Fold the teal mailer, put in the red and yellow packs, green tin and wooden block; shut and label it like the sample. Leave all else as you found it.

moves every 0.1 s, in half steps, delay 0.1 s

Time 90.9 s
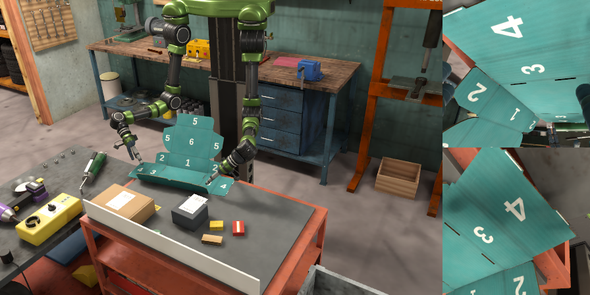C532 R377771667535593484461529588126t500419642i512580643m488580643e418722749 L485769621462580546426504432120t500568647i512431648m488432648e530722692

R518524492561578403500t500485490i500515490m500515490 L504520513507454502500m500500498
R517520495552564418500t500487491i500514491m500514491 L504516511507462502500t500501499i500499499m500499499
R511512496533542445500 L502510508504474501500t500487502i500509502m500509502
L501504504t500501500i500500499m500499500
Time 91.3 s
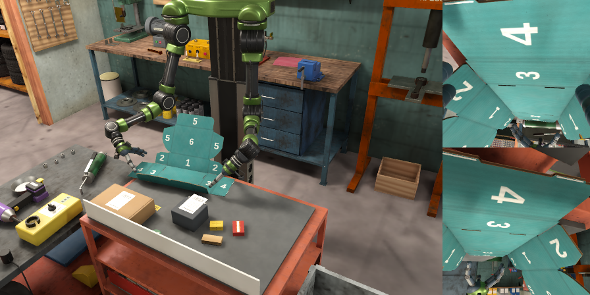C532 R381774665572569490509505599126t500404632i512595634m488594634e409719742 L485772622451578539444506417116t500567646i512433647m488434647e532724700

Li500499499
Lt500508498
hold
hold
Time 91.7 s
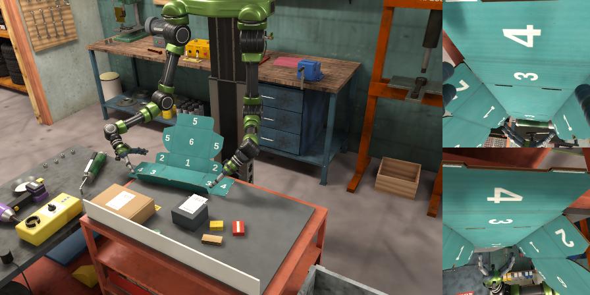C532 R381774665576564488515500599126t500401630i512598632m488598632e407718741 L485772622449578538447507415117t500568646i512434647m488433647e532724702

Li500499500
R503498503
R504498505
R504498507 L501498504
R502498506
hold
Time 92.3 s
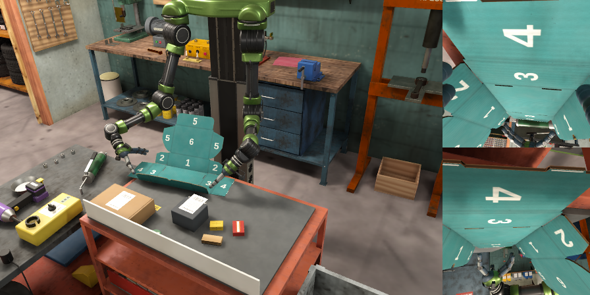C532 R382774665576564488515500599126t500401630i512598632m488598632e408718742 L485772622449578538447507415118t500568646i512433646m488433647e532724702

hold
L503500501
R503498501
R506498500 L506500500 B501498500
R511498501 L511498501 B502496500
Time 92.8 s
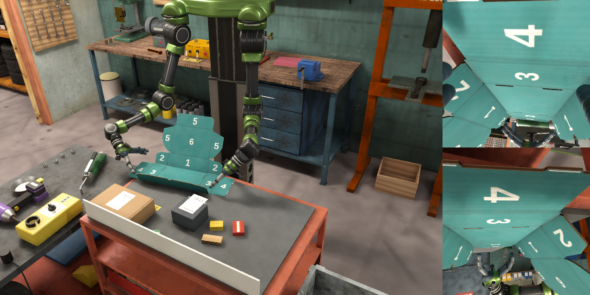C532 R382774666576564488515500599126t500401630i512598632m488598632e408718742 L485772623449578538447507415118t500568646i512433646m488433647e532724703

R515500500 L515498500 B502493501
R519500500 L518498498 B503492501
R523500501 L523498499 B504490501
R530498501 L529498499 B505489500
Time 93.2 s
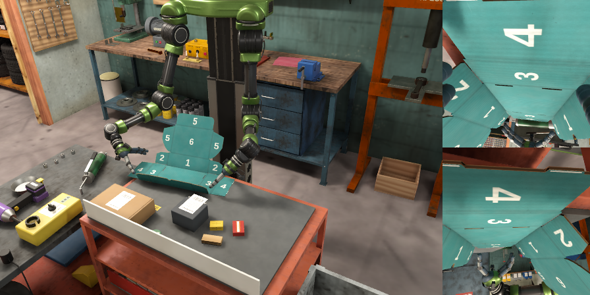C532 R381774666576564489515500599126t500401630i512598632m488598632e407719743 L485772623449578537448507415118t500568646i512433646m488433647e530724703

R534500500 L533500498 B505487501
R537498499 L537500497 B505486501
R540500500500502500500 L537500497500502500500 B505485501
R540498500 L539498498 B505485501
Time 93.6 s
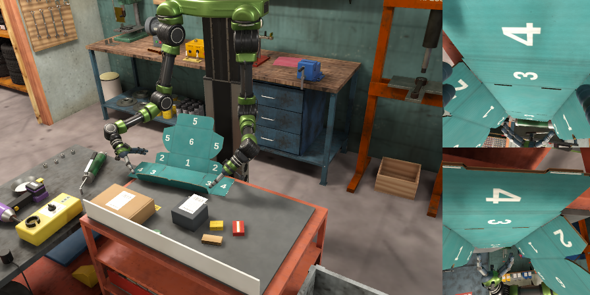C532 R381774666576564489514500599126t500401630i512598632m488598632e405720745 L485772623449577537448507415118t500568646i512433646m488433647e525724703

R542498499 L541498497 B506484501
R544498499 L541498497 B506484501
R541500497 L541500497 B506485501
R539500498 L539500496 B505486501
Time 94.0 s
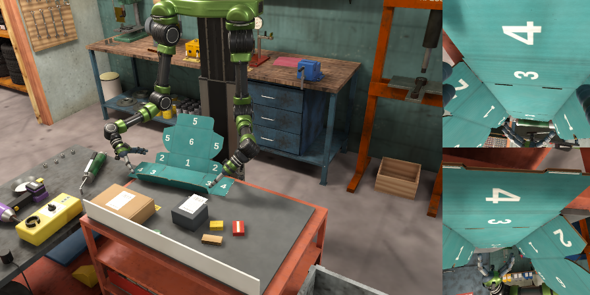C532 R381774666576564489515500599126t500401630i512598632m488598632e403722748 L485772623449577538447507415118t500568646i512433646m488433647e519724703

R537498499 L539500498 B505486501
R536498501 L535498499 B505487501
R534498500 L531498499 B505489501
R529498499 L527498498 B504490500
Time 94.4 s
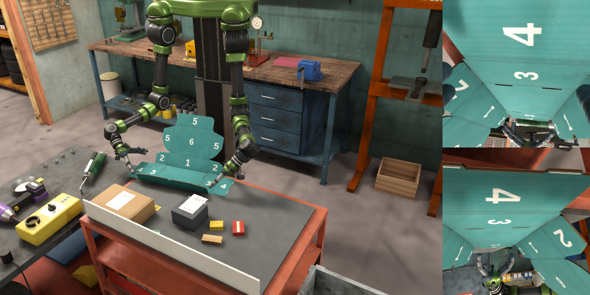C532 R381774666576564489514500599126t500401630i512598632m488598632e400722751 L485772623449577537448506415118t500568646i512433646m488433647e514724703

R525500500 L524500497 B503492500
R519498500 L518500498 B502494500
R513498502 L515498501 B501496501
R509498501
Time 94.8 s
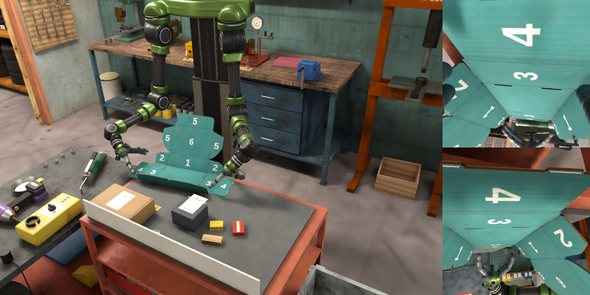C532 R381774666576564489514500599126t500401630i512598632m488598632e399723753 L485772622449577537448507415118t500568646i512433646m488433647e511723702

hold
hold
hold
hold
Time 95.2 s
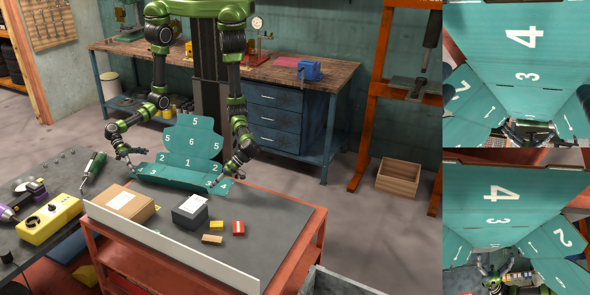C532 R382774666576564489514500599126t500401630i512598632m488598632e399723753 L486772623449577537448507415118t500568646i512433646m488433647e510723702

hold
R501500502 L501500502
Re497492497 Le499492498
Re496480495 Le501480497
R501500502e494466494 Le501468496
Re493458492 Le501460496
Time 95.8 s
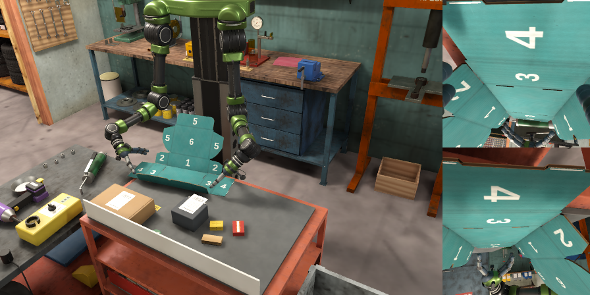C532 R382774666576564489514500599126t500401630i512598632m488598632e399722753 L486772623449577537448507415118t500568646i512433646m488433647e511722702

Re491456490 Le501458496
R501498502e493460492 Le501460496
Re494468494 L499498503
R501498502
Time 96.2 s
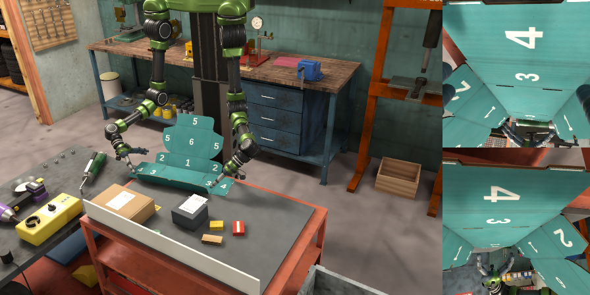C532 R382774666576564489514500599126t500401630i512598632m488598632e397716752 L486772623449577538448507415118t500568646i512433646m488433647e511716701

hold
L501498502
hold
hold
R518528492505520503500t500496497i500505497m500505497 L500512500500498500500
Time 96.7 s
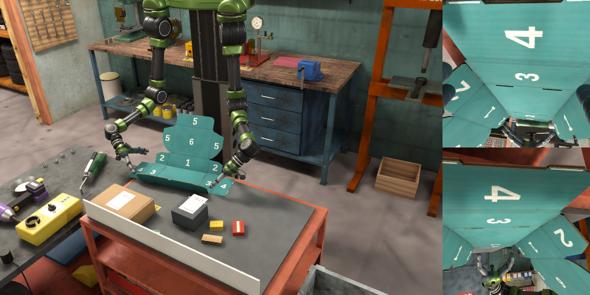C532 R382774666576564489514500599126t500401630i512598632m488598632e397713751 L486772623449577537448507415118t500568646i512433646m488433647e511714701

R538552482508536506500 L499528498498496501500
R557556475510536505500t500496497 L499538498
R564538476505524503500t500501500m500500499 L500538500
R546516481t500504503i500497502m500497502 L501532502
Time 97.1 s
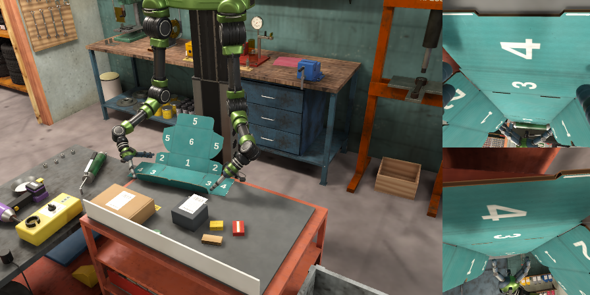C532 R387781662572566480529497596126t500398627i512603629m488603629e401714755 L486776622448578536449506414118t500568646i512433646m488433647e511714701

R527502491498504501500t500501500i500496502m500496502 L497528503
R507494496t500498498i500494503m500495503 L497520503
R500490500i500495502m500501499
R497490499498500501500t500499499i500498501m500499500
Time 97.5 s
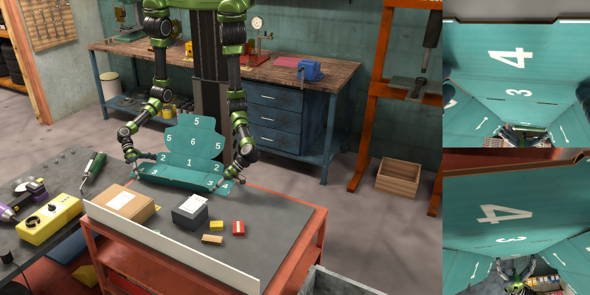C532 R392782661571567478532497595126t500402630i512597632m488599631e403714756 L485779622448578535449505414118t500567646i512432646m488433647e511714700

R499490498t500507505i500497502m500496503 Li500502501
R497490499498500501500t500515509i500493505m500490507
R498490501t500520512i500488508m500487509 Lt500502499i500503501
R498490501497500499500t500515508m500488508
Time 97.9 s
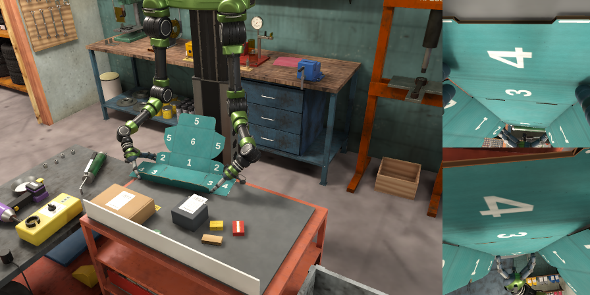C532 R391780661571567478532498595126t500410635i512591636m488595634e403715757 L485779622448578535449505414118t500567646i512431646m488433647e511714700

R500490500t500516507i500485507m500482508
R500490500t500515506i500484506m500481508 Li500504502
R499490498t500510505i500489505m500487506 Lt500503500
R500490500498500501500t500498499i500503499m500503499
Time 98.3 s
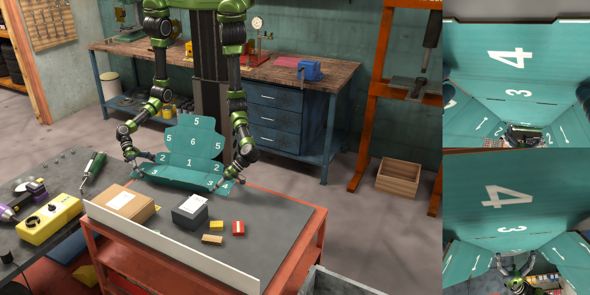C532 R391779661572566477532499595126t500427644i512575644m488578642e404715757 L485779622448578535449505414118t500567645i512431646m488433647e511714700

R500490500t500499497i500503501m500504501 Li500505502
R500492500497498499500t500497496i500504499m500505499 Lt500503499
R501492497t500497498i500504499m500504499
R503492497t500495499i500505497m500504497
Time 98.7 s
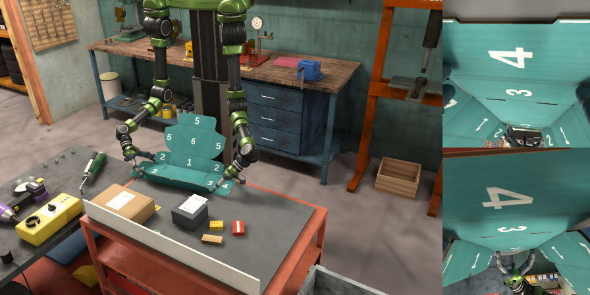C532 R391777661572566477531499595126t500426642i512577644m488583642e404715757 L486779622448578536449505414118t500568646i512432646m488433647e511714700

R505490496497500499500i500504498m500503498 Lt500503499
R507490496i500501500 Li500505502
R508490498497500497500t500510504i500496502m500492504 Li500506502
R507490496t500511505i500499500m500496502 Lt500504499
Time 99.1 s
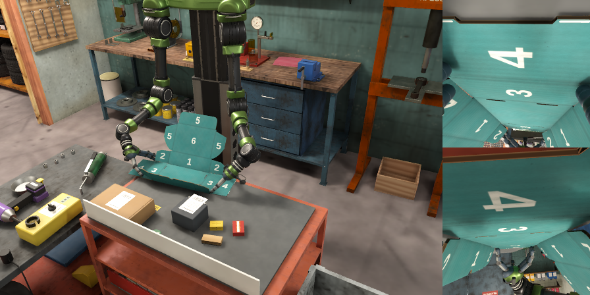C532 R391776660572565476531500595126t500421641i512581642m488586640e404715757 L486779622448578536449505414118t500568646i512432647m488433647e511714700

R508492498t500517506i500495502m500490504
R507492496497498499500t500521505i500490504m500486505 Li500506501
R510492497t500525504i500484506m500480507
R511494496499500496500m500483506
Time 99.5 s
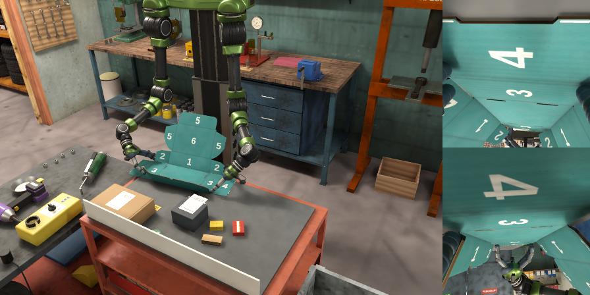C532 R392775660573564476530501595118t500440647i512574645m488576644e404715758 L486779622448578536449505414118t500568645i512432646m488433647e511714699

R511494496499500496500t500516498i500485505m500481506 L497514505i500506502
R510496497t500506498i500493502m500493503
Rt500500498i500497500m500497501
Rt500499499i500498498m500498499 Li500507502
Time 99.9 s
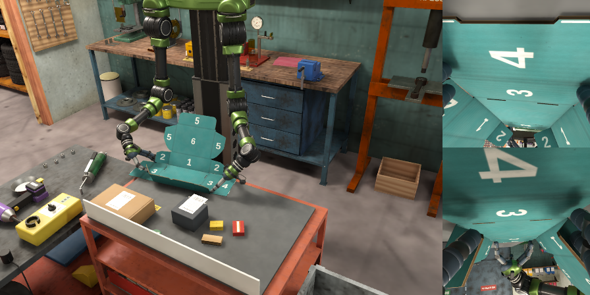C532 R394774659574562476530501595087t500456647i512560650m488561650e404715758 L486779622448578536449505414118t500568645i512432646m488433647e511714700

Rt500498499i500500498m500499498
Rt500498499i500502498m500501498
Rt500499499i500502498m500500498
hold
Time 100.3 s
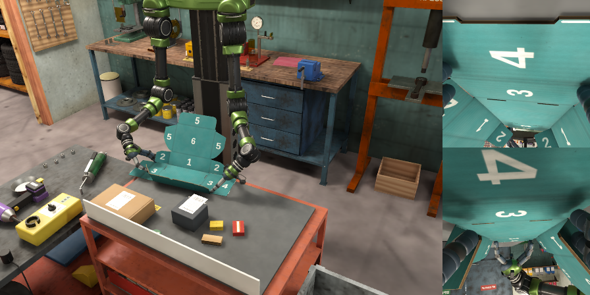C532 R394774659575562475530501595090t500454646i512560648m488562648e404715758 L486779622448578536449506414119t500568645i512433646m488433647e511714700

hold
R499502496
Ri500499500m500498500
hold
hold
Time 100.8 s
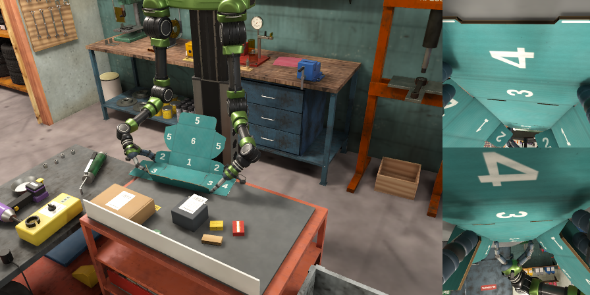C532 R394774659575562475530501595090t500454645i512560647m488562647e404715758 L486779622448578536449506414119t500569645i512433646m488433647e511714700

hold
R505498496m500499500 Li500507503
R509496495499500498500m500501500
R513496494t500498500i500502500m500502500
R515496495t500499500i500501500m500501500 Lt500502499i500507502
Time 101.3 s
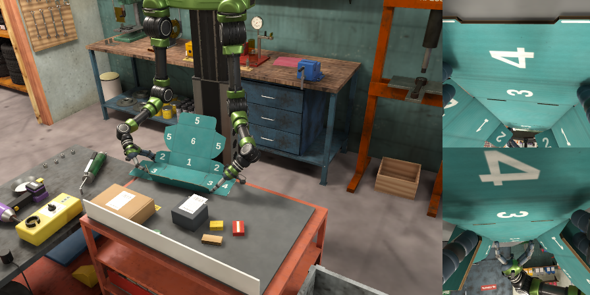C532 R394774659575562475530501595090t500454645i512559647m488562646e404715757 L486779622448578536449506414119t500568645i512433647m488433647e511714700

R517496495499500498500t500498500i500502500m500501500
R519496494499498496500t500499500i500501500
R530498488496498495500t500496500i500502500m500502500
R541500485494498494500t500497500i500498500
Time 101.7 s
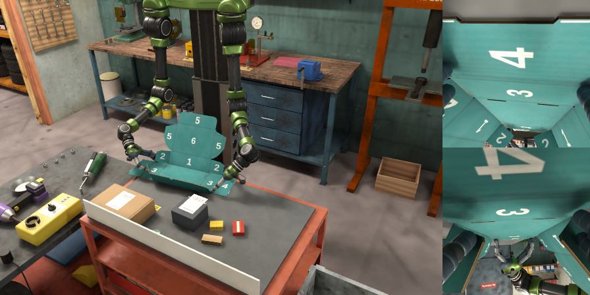C532 R396773658575561475530502595093t500452645i512561647m488565646e405715758 L486779622448578536449506414118t500568645i512433647m488433647e511714699

R550500480494500494500i500496500 Lt500502500
R553502481t500493500i500498499m500498501
R552502479499500498500i500497499
R550506480t500489500i500501500m500492501
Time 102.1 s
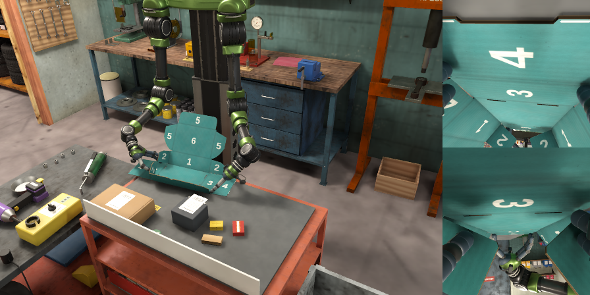C532 R403773655578558474529503596096t500449645i512558647m488566646e405715758 L486779622448578536449506414118t500568645i512433647m488433647e511714699

R550508478504504499500t500488500i500504500m500494501
R547512477504508499500t500489499i500504500m500493500
R545514477506510498500t500483498i500510500m500505500 Lt500502500i500508501
R539514479506512498500t500489499i500505500m500503500
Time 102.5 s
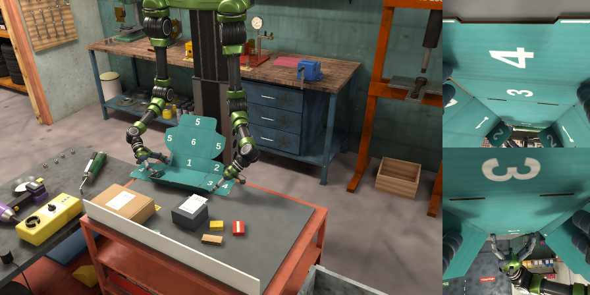C532 R411774652578557474531502595107t500437646i512561647m488561647e406715758 L486779622448578536449506414118t500568645i512433647m488433647e511714700

R513510489t500491499i500504500m500505500
R486506502504504499500t500503501i500498500m500499500
R464502512505496503500t500506501
R456500514506488505500t500507501i500496500m500496500
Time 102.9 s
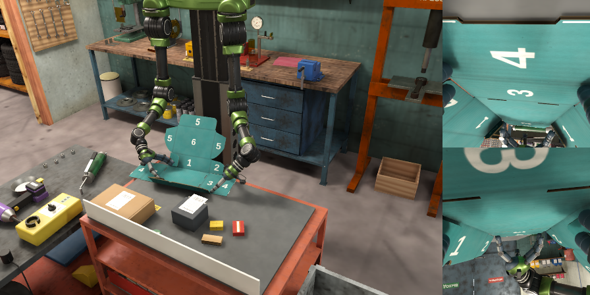C532 R414776650577558472535499594121t500426645i512565647m488565647e406715758 L486779622448578536449505414119t500569646i512433646m488433647e511714700

R454500513509482508500t500505500
R457500511509478508500t500504500i500496500m500495500 Li500507503
R457498511509476508500t500504500i500496500 Lt500501500
R459498511509476510500t500504500i500496500m500495500 L497512503
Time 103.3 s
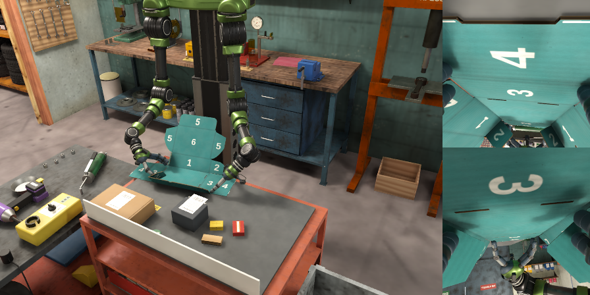C532 R407776652577561480528497596109t500435646i512561647m488561647e404714754 L486779622448578535449505414119t500569646i512433646m488433647e511714700

R459498511509476510500t500504500i500496500 L499504503
R463502510509478510500t500504500 L499498504503498503500t500507499i500502503m500495500
R471514507506484506500t500504500 L496504514507486517500t500516494i500492499m500486496
R483524505i500498500m500497500 L492514521510474530500t500527486i500479491m500479490
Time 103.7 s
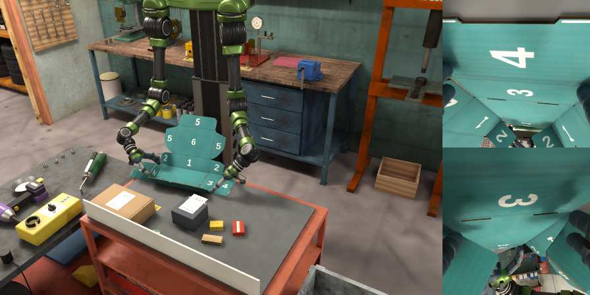C532 R401776654576565493515493599099t500440646i512557647m488556647e400713748 L486779622448578536449506414120t500569646i512433647m488432647e511714700

R493528504t500512501i500491501m500490501 L493514523510474530500t500527483i500469482m500474485
R500524506501498502500t500502500i500498500m500498500 Lt500527479i500464475m500476485
R504516505i500501500m500502500 Lt500520483i500469475
Rt500498499i500504499 Lt500507494i500489491m500492494
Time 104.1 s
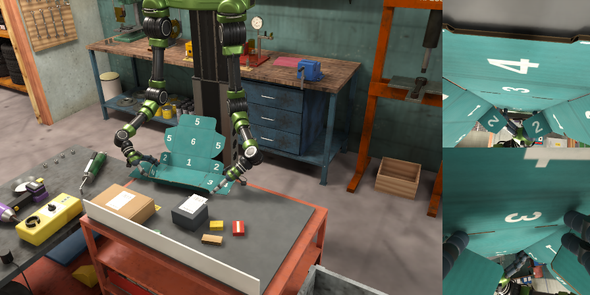C532 R398779654575566496512492599089t500445646i512552647m488550647e398712745 L484781625434567533459504409126t500599630i512405634m488406634e511714702

Ri500505499 Lt500500499i500502502
Ri500506500 Lt500496504i500507507
R502514506t500498500i500506500 Li500502501
Ri500507500
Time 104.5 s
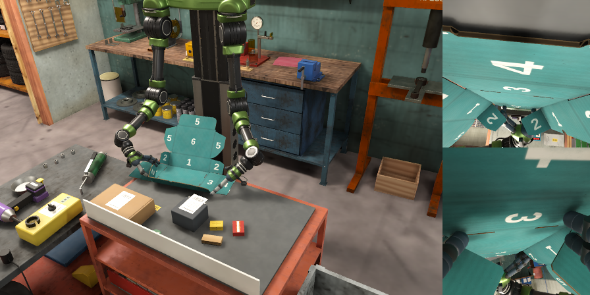C532 R398779654575566497511492599091t500445645i512552647m488555647e398712745 L484781625433567532460504409126t500602627i512398630m488398629e511714702

hold
Rt500497500i500508499
Rt500496500i500508499 L499500503i500496496
Ri500508499
hold
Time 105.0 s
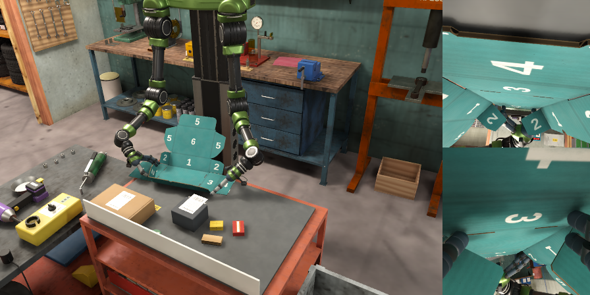C532 R398779654575566496511493599094t500444645i512557646m488555647e398712745 L484781625433567532460504409126t500603627i512400632m488399629e511714702

Ri500503500 L498500501
hold
Rt500496500i500501500
hold
Ri500500501 L500500506498498501500
Ri500499501 L500502515498496501500
L490506522
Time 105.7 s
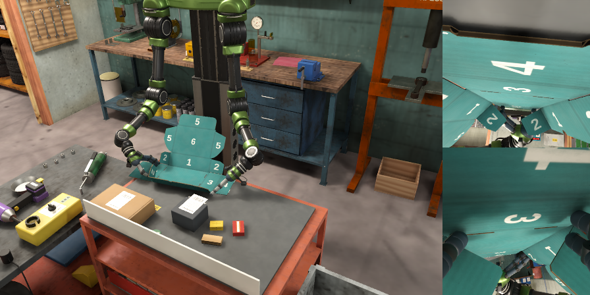C532 R398779655575566496511493599096t500444645i512558646m488555647e398712745 L484781625433567532460503408126t500603627i512400632m488399629e511714703

Rt500496500i500498500 L469510527
L459508524t500498501i500499498m500501501
R503514503i500498500 L467502515t500494505i500502501m500504504
Ri500497500 L482496508499500503500t500488509i500506503m500510507
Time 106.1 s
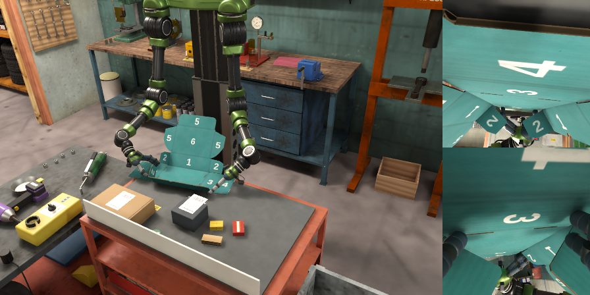C532 R398779655575567496511493599096t500443646i512558646m488555647e398712745 L480782629432567531461503408126t500603626i512401633m488398629e510715707

L490494503t500482513i500510506m500515511
Ri500496501 L494492502t500483511m500514509
L494492502t500485509i500508504m500512508
Ri500495501 L494492502t500479509i500517506m500522510
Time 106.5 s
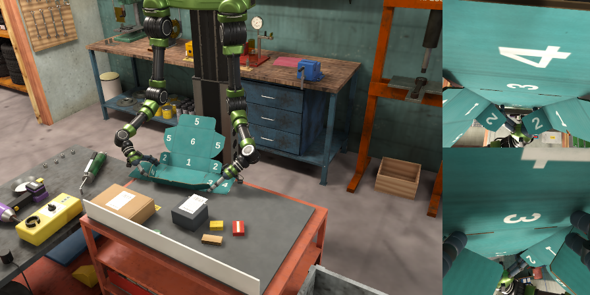C532 R398779655574567496511493599096t500443646i512558646m488555647e398712745 L480781629431566530462502408126t500588638i512411639m488407635e510715708

Ri500495501 L496492499498500501500t500490505i500511504m500515508
Ri500495501 L497490499t500499500i500502500m500504502
Ri500494501 L499490498t500510496i500492497m500488494
L499490498499500503500t500500501i500500502m500498499
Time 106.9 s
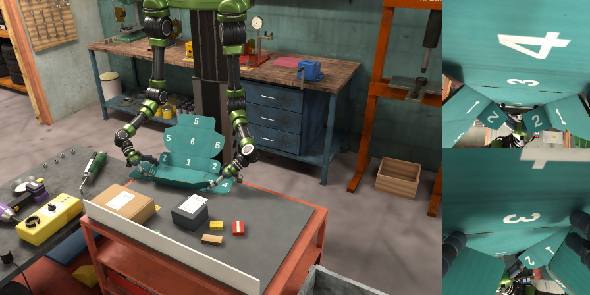C532 R398779655575566496511493599096t500443646i512557646m488555647e398712745 L479779629431566530461501408126t500578642i512420642m488418642e510715708

Rt500498500i500494501 L499490498t500499502i500501502m500501500
L499490498499500503500t500499500i500504501m500508504
Ri500493501 L497488499t500497501i500505501m500509504
L498490501499500503500t500497501
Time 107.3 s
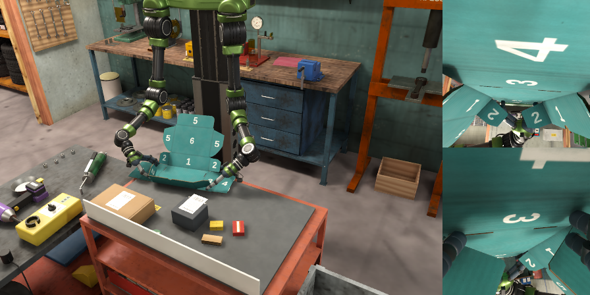C532 R398779655575566496511493599096t500443646i512557646m488555647e398712745 L479778628430565529461500408126t500581642i512419642m488417641e510715709

Rt500499500 L496490499t500494503i500506503m500506503
Ri500492501 L494490500499500503500t500487505i500512505m500508504
L492490501499500503500t500493502i500509503m500504502
L492490502t500488505i500517507m500511506
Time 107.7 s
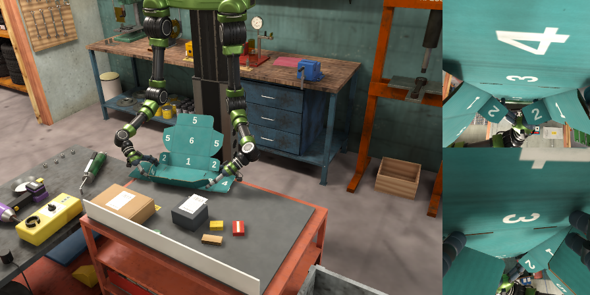C532 R398779655575567496511493599096t500442645i512557646m488555647e398712745 L479776628430565529461499408126t500573645i512424644m488423644e510715709

Ri500491502 L492492502499500504500t500490503i500514504m500514505
L494492502t500493502i500509503m500512504
Rt500500501 Lt500498500i500505501m500507501
Ri500491501 Lt500502499i500503500m500502500
